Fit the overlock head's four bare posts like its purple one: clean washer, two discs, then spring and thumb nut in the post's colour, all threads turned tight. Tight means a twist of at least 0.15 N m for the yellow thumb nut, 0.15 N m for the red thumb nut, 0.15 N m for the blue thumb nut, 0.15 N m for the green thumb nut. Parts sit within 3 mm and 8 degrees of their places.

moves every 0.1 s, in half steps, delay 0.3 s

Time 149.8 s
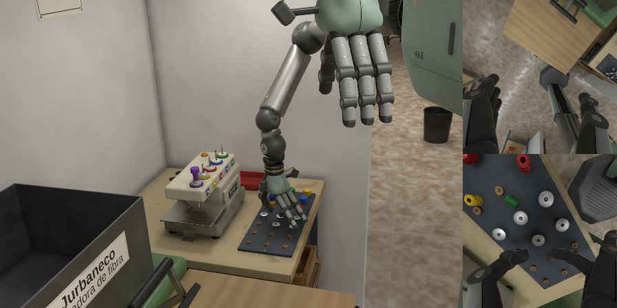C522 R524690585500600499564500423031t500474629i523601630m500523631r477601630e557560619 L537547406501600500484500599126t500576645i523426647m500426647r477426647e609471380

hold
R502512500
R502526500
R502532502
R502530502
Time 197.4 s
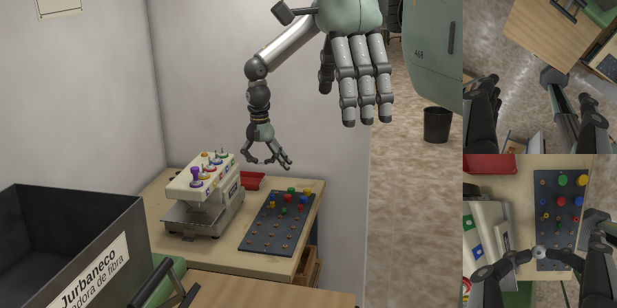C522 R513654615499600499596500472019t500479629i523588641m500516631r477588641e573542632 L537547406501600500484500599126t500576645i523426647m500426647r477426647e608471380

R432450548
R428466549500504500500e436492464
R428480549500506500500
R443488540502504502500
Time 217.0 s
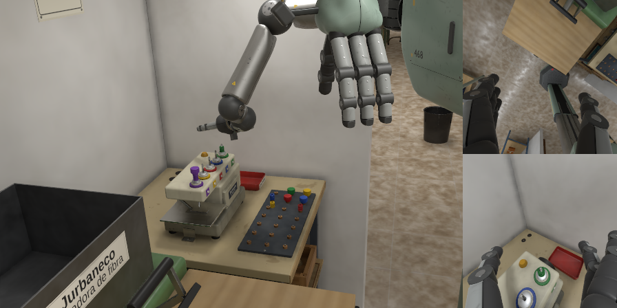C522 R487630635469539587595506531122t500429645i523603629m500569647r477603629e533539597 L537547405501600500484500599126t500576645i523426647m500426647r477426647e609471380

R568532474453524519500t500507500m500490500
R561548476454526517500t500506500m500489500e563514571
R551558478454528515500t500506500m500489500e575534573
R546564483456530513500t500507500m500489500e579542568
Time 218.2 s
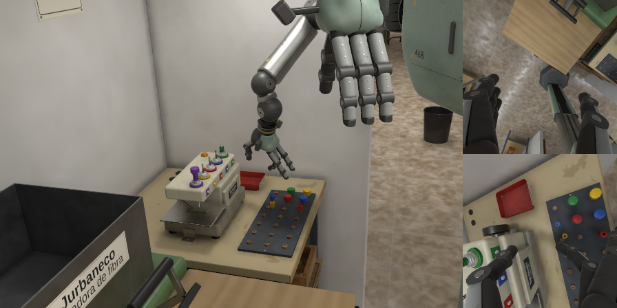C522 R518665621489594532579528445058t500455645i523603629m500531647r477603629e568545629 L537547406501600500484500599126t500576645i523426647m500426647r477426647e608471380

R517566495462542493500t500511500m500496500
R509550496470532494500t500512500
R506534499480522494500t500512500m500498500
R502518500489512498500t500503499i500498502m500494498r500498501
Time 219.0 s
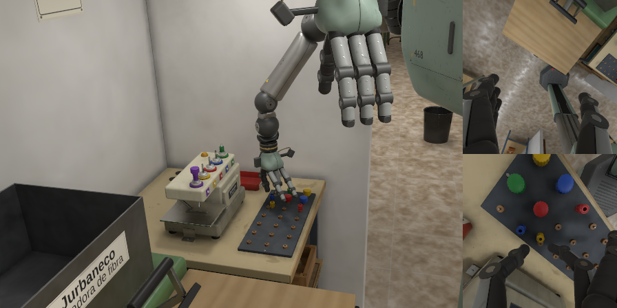C522 R523687619501600496549496413028t500473645i523602629m500519646r477601630e566553627 L537547406501600500484500599126t500576645i523426647m500426647r477426647e608471380

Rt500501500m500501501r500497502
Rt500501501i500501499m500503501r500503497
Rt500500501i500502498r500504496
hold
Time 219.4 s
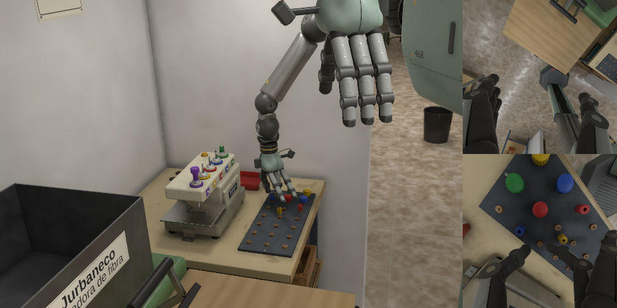C522 R524687619502600496549496413021t500477644i523601631m500516645r477599633e565553626 L537547406501600500484500599126t500576645i523426647m500426647r477426647e608471380

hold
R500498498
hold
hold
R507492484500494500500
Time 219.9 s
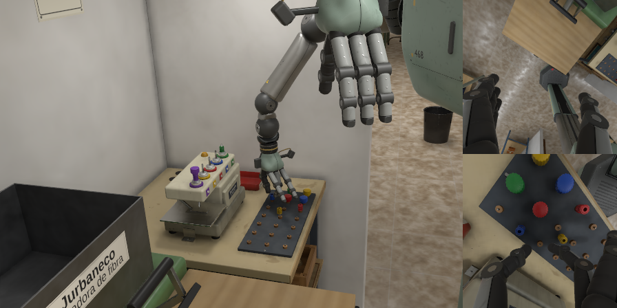C522 R524687619502600496549496413026t500477645i523602629m500521647r477602629e565553626 L537547406501600500484500599126t500576645i523426647m500426647r477426647e608471380

R514488469500488500500
R520488455500484500500
R522490447500484500500
R518496456500484500500
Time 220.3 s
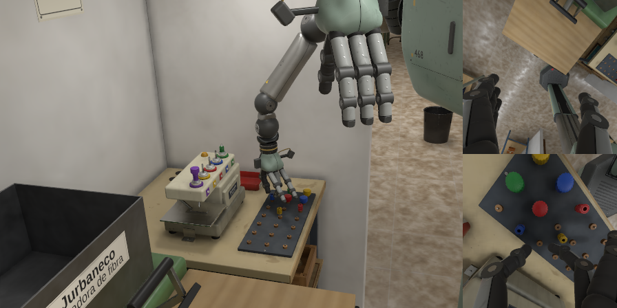C522 R524686617502600496552496415026t500477645i523602629m500521647r477603629e566552627 L537547406501600500484500599126t500576645i523426647m500426647r477426647e608471380

R511504473500486500500
R506508487
R503508495500498500500
hold
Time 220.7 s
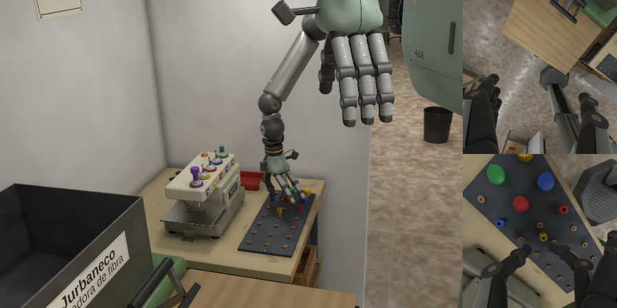C522 R528685607502600497562496421026t500477645i523602629m500521647r477603629e566552627 L537547406501600500484500599126t500576645i523426647m500426647r477426647e608471380

hold
hold
R504512499e488504492
R506528499
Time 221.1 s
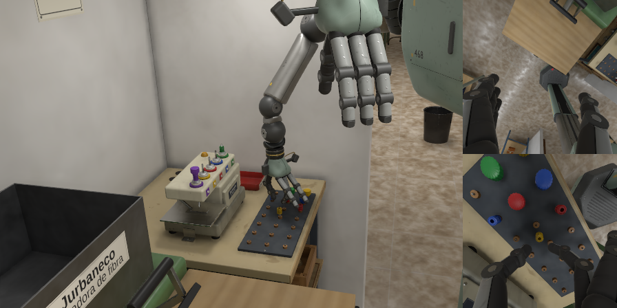C522 R528687606502600497563496423026t500477645i523602629m500521647r477603629e565553626 L537547406501600500484500599126t500576645i523426647m500426647r477426647e608471380

R504532497
R504532499
R504526499
R504518499t500502500m500498500
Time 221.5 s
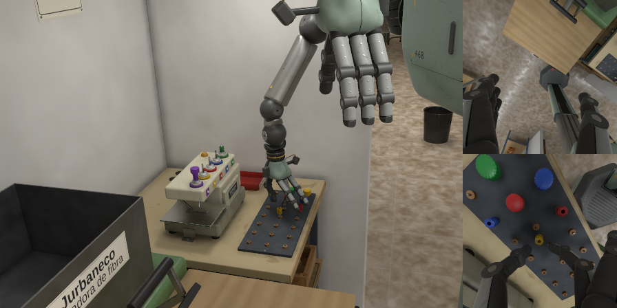C522 R528691606502600497563496423026t500477645i523602629m500521647r477603629e563556624 L537547406501600500484500599126t500576645i523426647m500426647r477426647e608471380

R502510498t500505500m500495500
R502506500t500505500
R502502500t500505500m500495500
Rt500505500m500495500
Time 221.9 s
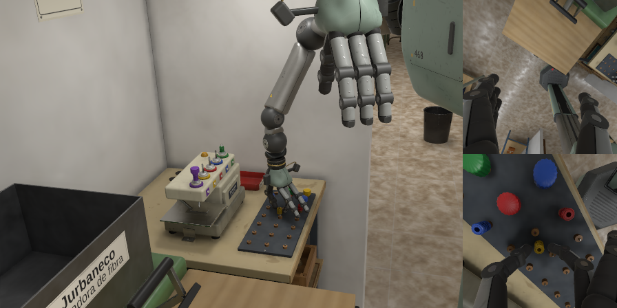C522 R529696606502600497563496423025t500478645i523603629m500520647r477603629e561559622 L537547406501600500484500599126t500576645i523426647m500426647r477426647e608471380

Rt500505500m500495500
Rt500505500m500495500
Rt500503499m500495498r500499501
Rt500506497i500495504m500489495r500497503
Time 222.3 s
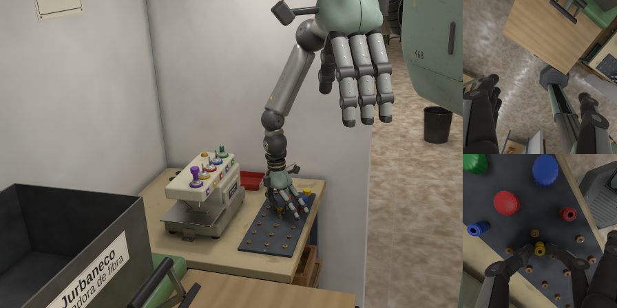C522 R529697606502600497563496423014t500483645i523603629m500515647r477603629e561559622 L537547406501600500484500599126t500576645i523426647m500426647r477426647e608471380

Rt500510495i500494505m500483492r500494505
R502494500i500494505r500494505
R502490500t500511495i500494505m500484493r500494505
R502484500t500510496i500494505r500494505
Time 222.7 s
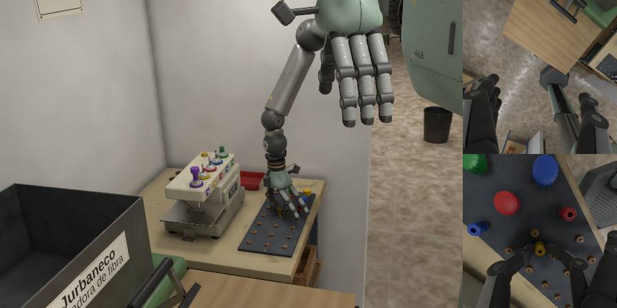C522 R529697606502600497563496423011t500484645i523601631m500513647r477601630e561559622 L537547406501600500484500599126t500576645i523426647m500426647r477426647e608471380

R502478500500498500500i500493505r500493505
R502468498500492500500i500493504r500493505
R498456498500488500500i500495504r500493504
R483436497500486500500i500494504r500493504
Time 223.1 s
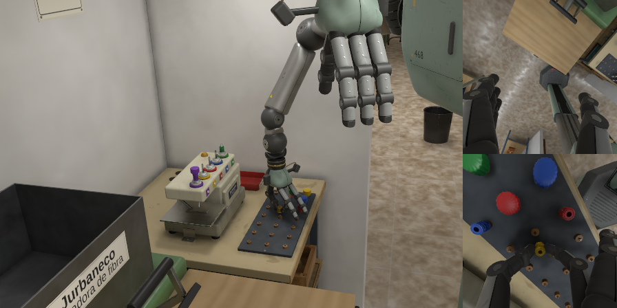C522 R529695606502600497564496423010t500485644i523594636m500513646r477594636e562557623 L537547406501600500484500599126t500576645i523426647m500426647r477426647e608471380

R466420492500484500500i500493504r500494504
R451414489500484500500i500497502r500494503
R440412487500486500500
R438412486500486500500i500499500r500498501
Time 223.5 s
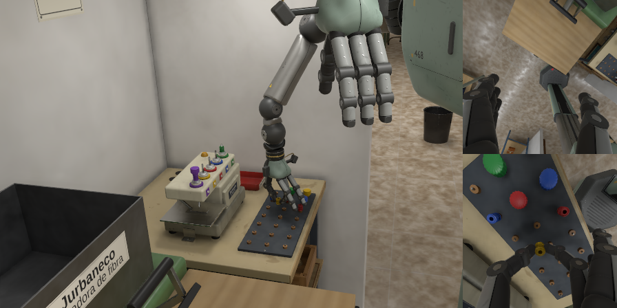C522 R526684606502600497570496429010t500485644i523587641m500513646r477586641e565550627 L537547406501600500484500599126t500576645i523426647m500426647r477426647e608471380

R438414486500484500500i500500499r500497501
R436412486500484500500
R436414486502486500500i500497501
R434416484502486500500i500495502r500498501
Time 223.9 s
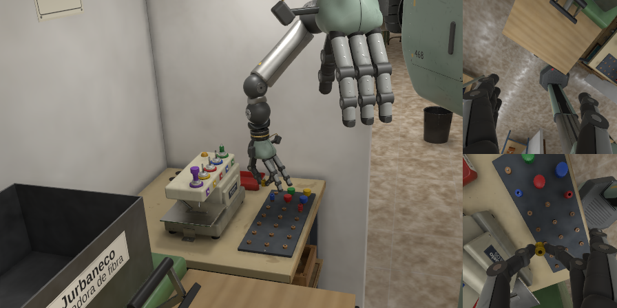C522 R513665603502600497578496438010t500485644i523583643m500513646r477581644e563544627 L537547406501600500484500599126t500576645i523426647m500426647r477426647e608471380

R429420483500484500500
R423430482500484500500e441472459
R415442482502486500500
R409460481502486500500
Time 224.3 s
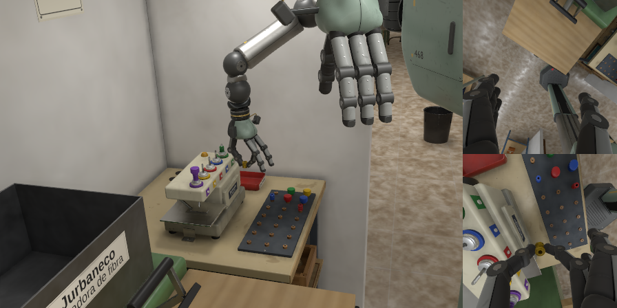C522 R498646600503600498585497447010t500485644i523580644m500513646r477578645e556539623 L537547406501600500484500599126t500576645i523426647m500426647r477426647e608471380

R412480478500484500500
R431490483500484500500
R457498490500486500500
R478500494500492502500
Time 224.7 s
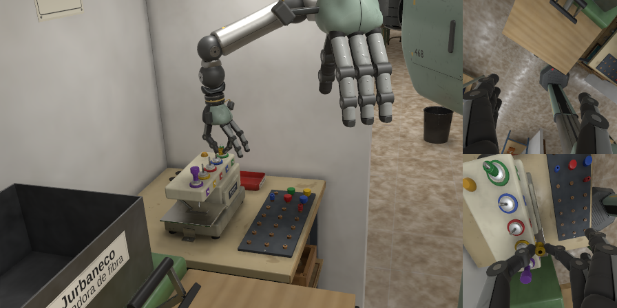C522 R479636597503600498590496457010t500485644i523579644m500513646r477577645e541536609 L537547406501600500484500599126t500576645i523426647m500426647r477426647e608471380

R489498496
hold
R500498500
hold
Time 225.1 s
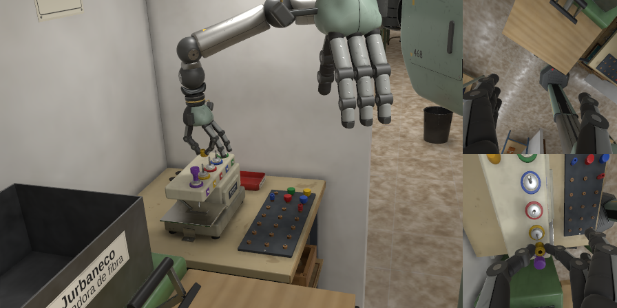C522 R470636595504600498594496465010t500485644i523579644m500513646r477577645e536537601 L537547405501600500484500599126t500576645i523426647m500426647r477426647e609471379

hold
hold
hold
hold
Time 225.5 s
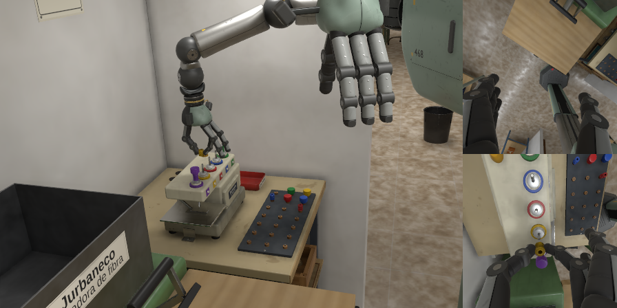C522 R469636595503600498594496465010t500485644i523579644m500513646r477577645e536537601 L537547406501600500484500599126t500576645i523426647m500426647r477426647e609471379

hold
hold
R504516499
R504532499
R504530499
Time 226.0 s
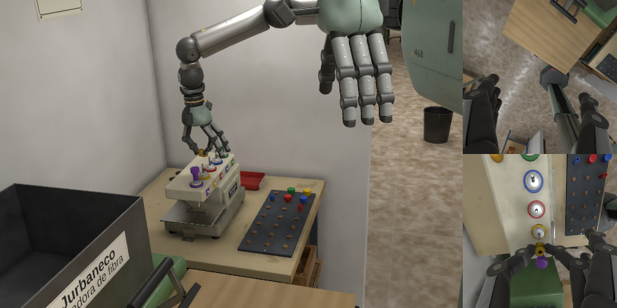C522 R469635595503600498594497465010t500485644i523579644m500513646r477577645e536537601 L537547406501600500484500599126t500576645i523426647m500426647r477426647e609471379

R502518500
R504510499
R504508499
R504510497
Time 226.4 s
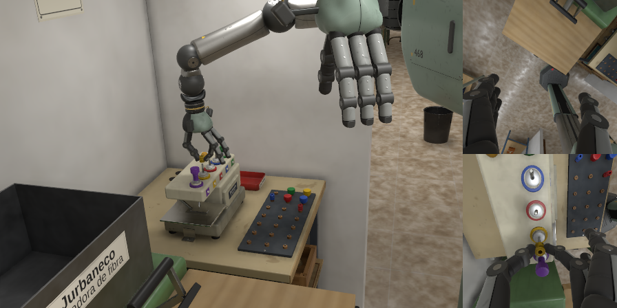C522 R469642595503600498594496465010t500485644i523579644m500513646r477577645e535540600 L537547406501600500484500599126t500576645i523426647m500426647r477426647e609471379

R504512497
R502514500
R502514500
R504514499
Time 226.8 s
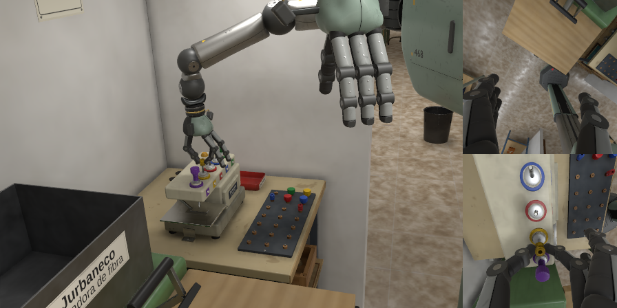C522 R469644595503600498594496465010t500485644i523579644m500513646r477577645e535542599 L537547406501600500484500599126t500576645i523426647m500426647r477426647e609471379

R504512499t500508497i500499501m500487495
R504508499t500503499i500499500m500496498
R504506499t500499500i500500499m500501500
R504504499i500501500
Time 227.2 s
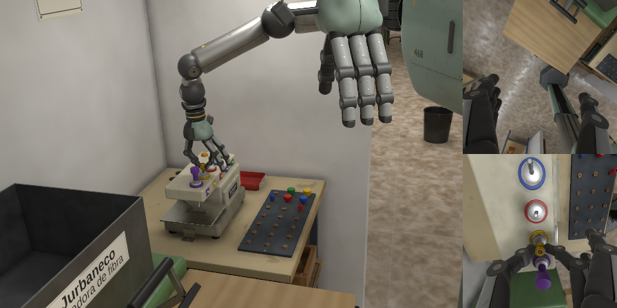C522 R469648595503600498594496465010t500485644i523579644m500513646r477577645e534544598 L537547406501600500484500599126t500576645i523426647m500426647r477426647e609471379

R504502499t500499500i500501500
Rt500499500m500501500
Rt500497500m500503500
Rt500493500i500508496m500506500r500508496
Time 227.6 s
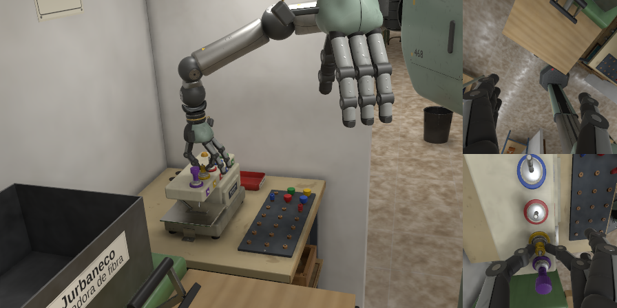C522 R469649595503600498594497465014t500483645i523579644m500515647r477577645e534545598 L537547406501600500484500599126t500576645i523426647m500426647r477426647e609471379

Rt500494500i500514492r500514492
Rt500496500i500514492r500519488
Ri500513491r500515490
R502486500i500511492r500512491
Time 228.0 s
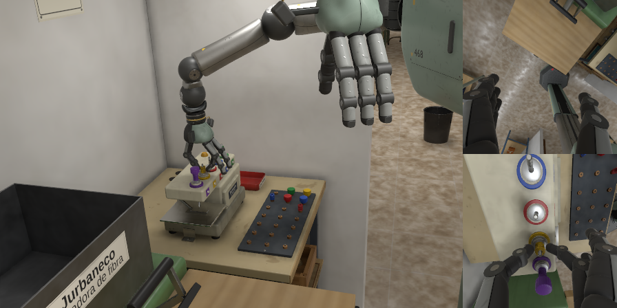C522 R469649595503600498594497465023t500479645i523585642m500520647r477583643e534545598 L537547406501600500484500599126t500576645i523426647m500426647r477426647e609471379

R504470499i500509493r500507494
R508448498r500505496
R516432501
R549444509
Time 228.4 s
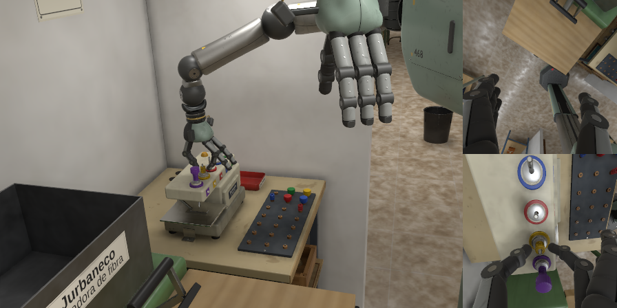C522 R469647595503600498594496465026t500477645i523599632m500521647r477599632e534543599 L537547406501600500484500599126t500576645i523426647m500426647r477426647e609471379

R587472516i500501499e560474576 Le494502503
R608502520
R609524517
R605540516
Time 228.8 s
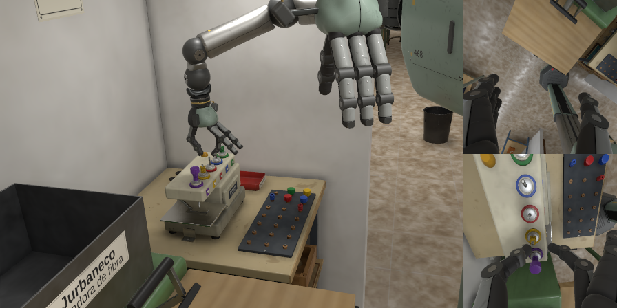C522 R479636596503600499594497465026t500477645i523602630m500521647r477602629e544536611 L537548405501600500484500599126t500576645i523426647m500426647r477426647e609471379

R596548514
R594556512
R594560512
R594560514
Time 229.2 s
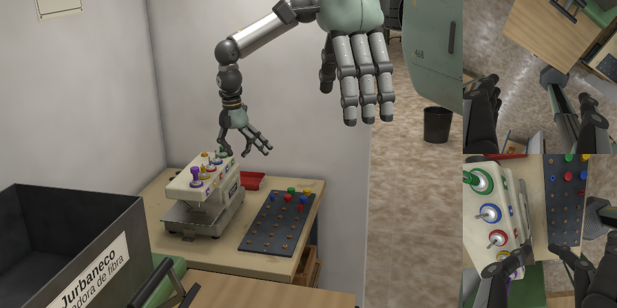C522 R502644600503600499594497465026t500477645i523602629m500521647r477602629e560538625 L537547406501600500484500599126t500576645i523426647m500426647r477426647e608471380

R592560515
R592560515
R592562515
R590564513
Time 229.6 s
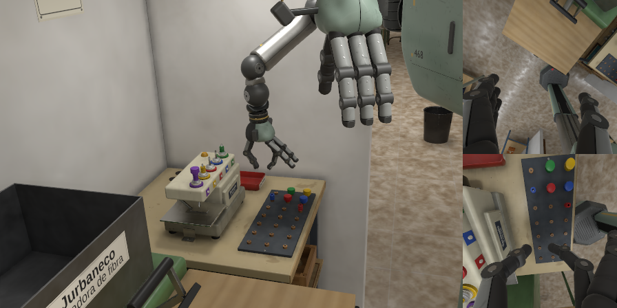C522 R521658603503600499594497465026t500477645i523602629m500521647r477602629e572542631 L537547406501600500484500599126t500576645i523426647m500426647r477426647e608471380

R583566510
R565566508
R542560504
R519546502
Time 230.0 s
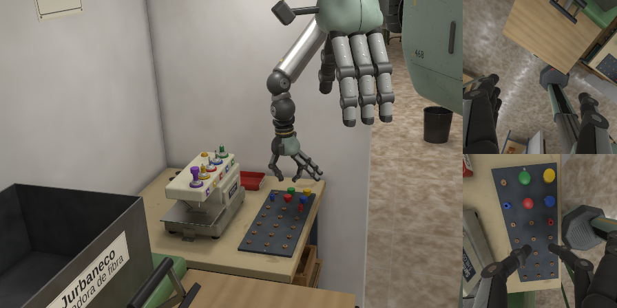C522 R541673607503600499594497465026t500477645i523602629m500521647r477602629e579544634 L537547406501600500484500599126t500576645i523426647m500426647r477426647e608471380

R508530500
R502518498
R504510497
R502504498
